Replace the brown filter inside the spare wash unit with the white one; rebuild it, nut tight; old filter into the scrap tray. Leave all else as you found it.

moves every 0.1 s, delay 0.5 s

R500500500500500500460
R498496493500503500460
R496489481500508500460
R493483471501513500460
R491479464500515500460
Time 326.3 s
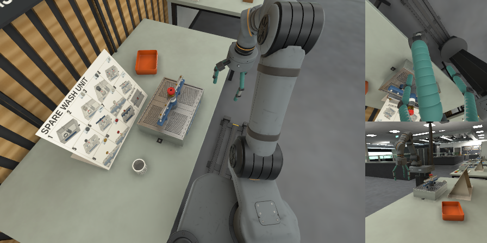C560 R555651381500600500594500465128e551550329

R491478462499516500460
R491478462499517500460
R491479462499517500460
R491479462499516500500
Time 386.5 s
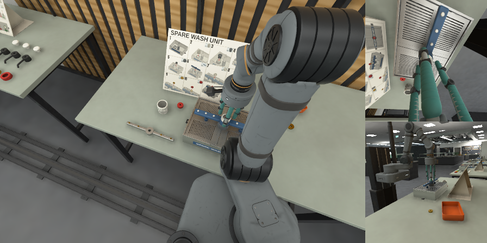C560 R547653343500600500563500423048e543538301

hold
R501498500
R501486500
R501472500
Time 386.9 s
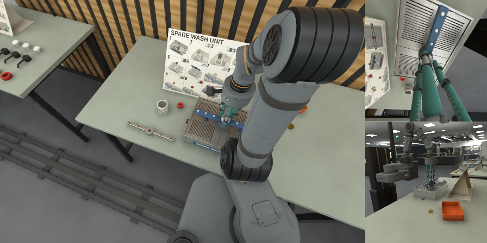C560 R547653343500600500563500423035e543538301

R501461500
R498456500
R490458502
R479466504
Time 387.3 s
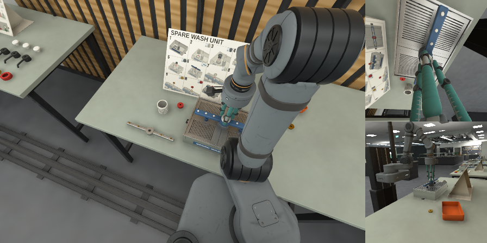C560 R547651343500600500563500423035e543537299

R464483507
R452501510
R448516511
R450524511
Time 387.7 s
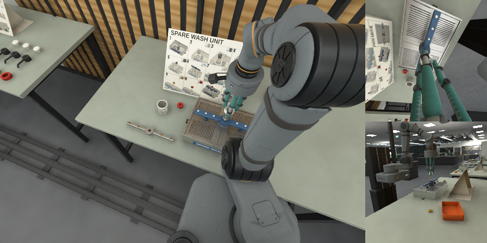C560 R545633343500600501563500423035e542536289

R453529509
R455532509
R458536509
R460539508
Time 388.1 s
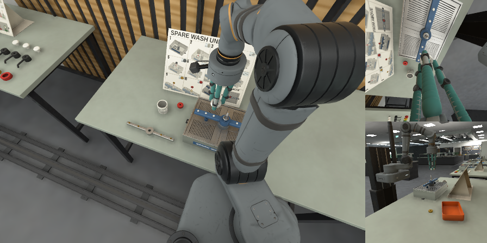C560 R525633347501600499563498423035e535536293

R464542507
R467544507
R472547506
R477549505
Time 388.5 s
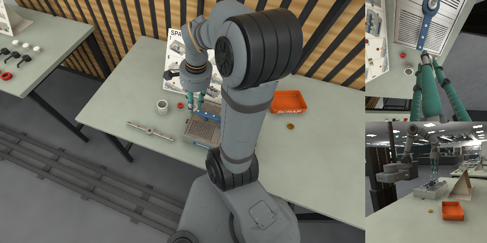C560 R506648351501600499563498423035e523540305

R484547503
R491541502
R497528501
R499517501
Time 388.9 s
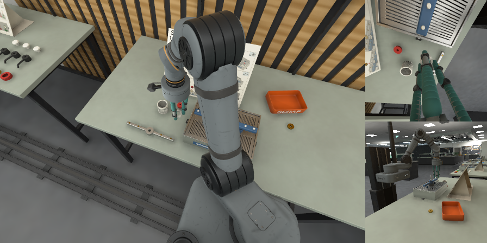C560 R494666353501600499563498423035e510549317

R500508500
hold
hold
R501502500500500500529
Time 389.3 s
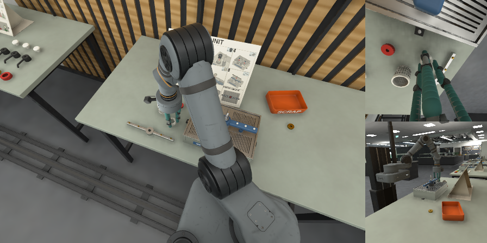C560 R489683354501600499563499423035e503560326

R501501500
hold
hold
hold
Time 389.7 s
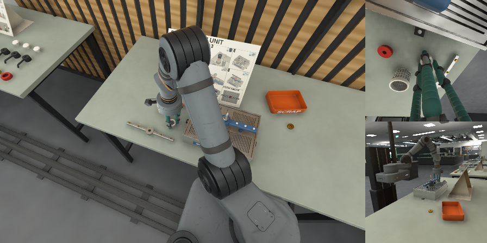C560 R489685354500600500563500423035e503561327

hold
hold
hold
R500497500
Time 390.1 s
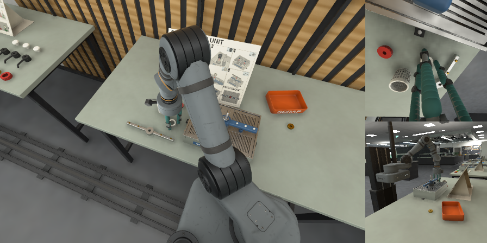C560 R489685354500600500563500423058e503561327

R500484500
R501469500
R506457499
R512451497
R520450496
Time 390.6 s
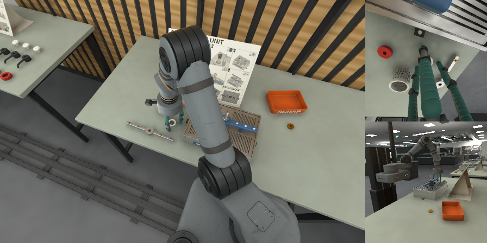C560 R489684354500600500563500423064e503560326

R526453495
R532457494
R537460493
R541464492
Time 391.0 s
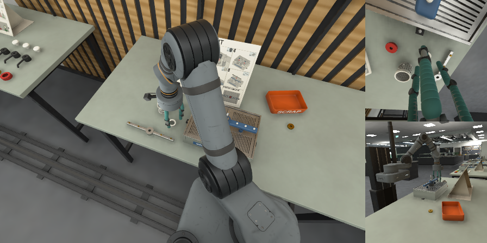C560 R491670354500600501563501423064e509550317

R544468492
R547474491
R550480491
R552488491e520497485
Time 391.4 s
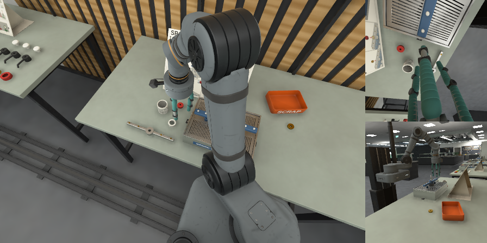C560 R505648352499600501563501423064e522541305

R552498491
R546516491
R538531493499501499500
R524542496
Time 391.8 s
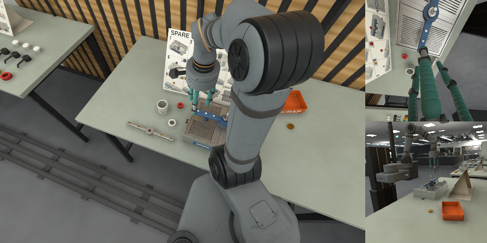C560 R522637348499600501563501423064e535537295

R511545499
R502539500
R500528500
R500515500
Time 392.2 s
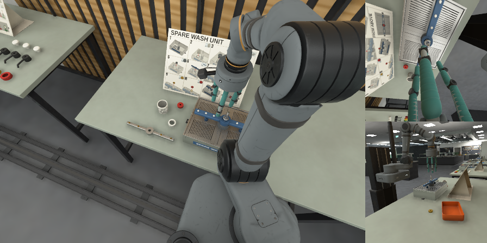C560 R542639345499600500563501423064e542536294

hold
hold
hold
R500500500500500500460
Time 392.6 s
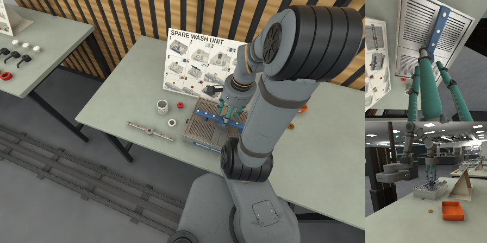C560 R547657344500600499563500422064e544539306

R500500500500500500460
R500500500500500500460
R500500500500500500460
R500500500500500500460
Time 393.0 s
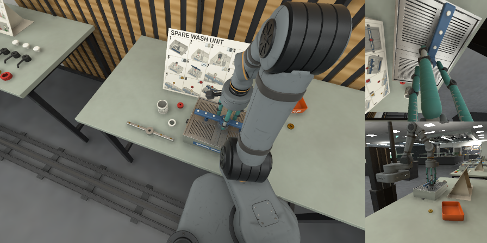C560 R547659344500600500563500422064e543539307

R500500500500500500490
R500500500500500500490
R500500500500500500490
R500498501
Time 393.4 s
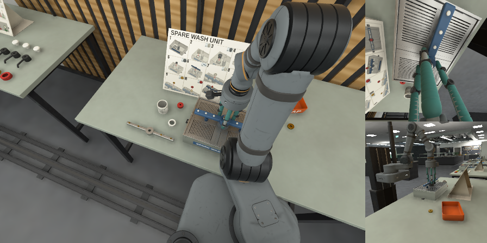C560 R547659344500600500563500422050e543539307

R500488501
R500475501
R500463501
R500457500
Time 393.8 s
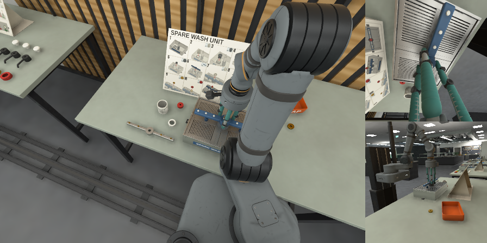C560 R547659344500600500563500422049e543539307

R501454500
R503455500
R515460502499504500500
R529468504499507500500
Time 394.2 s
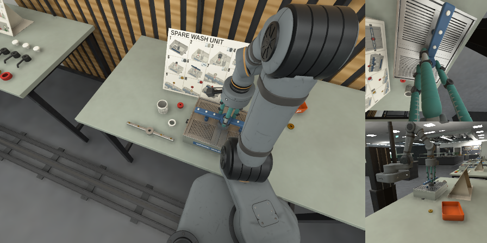C560 R547652344500600499563500422049e543537299

R542481506499510500500
R550495506500512500500
R552507507500512500500
R551515507500512500500
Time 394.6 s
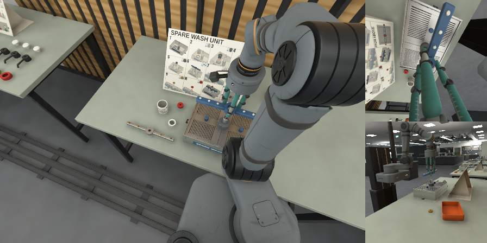C560 R550630344500600500561500421049e544536289

R548521506500511499500
R545525506501511499500
R542530505501510499500
R540534505501509499500
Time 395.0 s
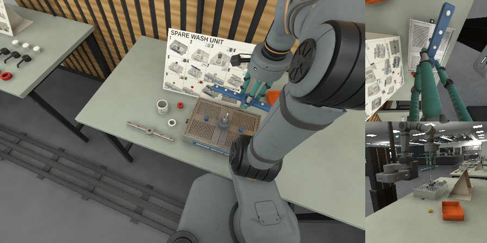C560 R569627347499600500548500412049e553536293

R536538505501509499500
R532540504501508499500
R527544503501506499500
R522546503501505499500
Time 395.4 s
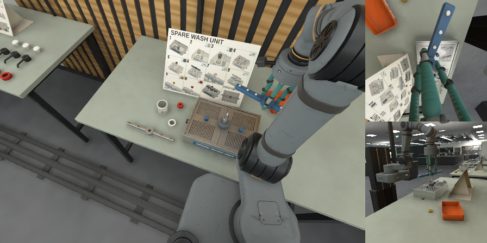C560 R587636349499600499534500406049e564538303

R517549503501504499500
R513549503501503499500
R507544502501502499500
R502537501
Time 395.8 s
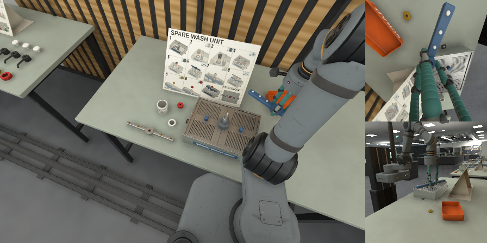C560 R603656351499600499521500402049e577544314

R499526500
R499515500
R500506500
hold
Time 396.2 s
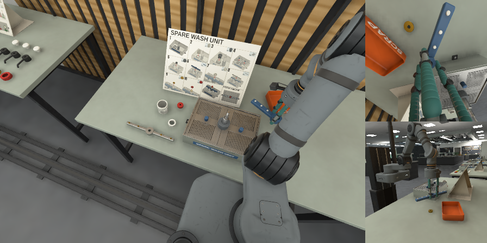C560 R609675352499600499517500401049e588555325

hold
R500501500500500500517
hold
hold
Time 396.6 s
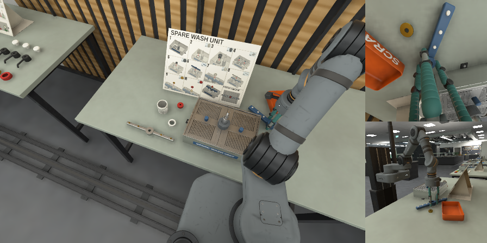C560 R609684352500600500516500401048e590560328

hold
hold
R500499501
R500491501
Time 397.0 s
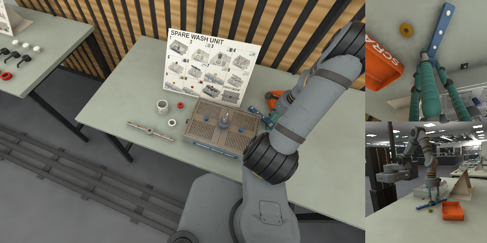C560 R609685352500600500516500401051e591560329

R500477500
R494465498500499500500
R484458497500496500500
R472460496499493500500
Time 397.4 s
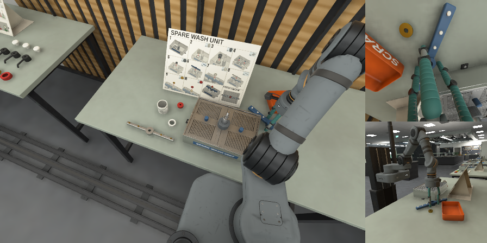C560 R609685352500600500516500401066e590560329

R462465495499491500500
R455473494499490501500
R452479493499489501500
R449483492499488500500
